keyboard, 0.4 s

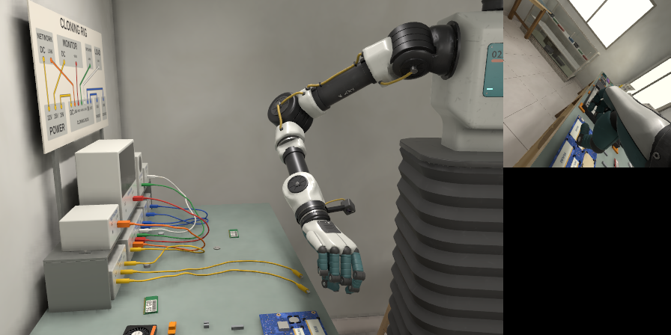R 159 374 655, -1 92 -39, 39 -36 -85, 15, tips 17 26 107, 17 68 108, 6 44 74, -10 40 66, -21 39 60. Base. Camera 470, 0 21 98, 100 0 0

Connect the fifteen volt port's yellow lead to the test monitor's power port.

> d32 f15 w31 i10 e21 l23 x1
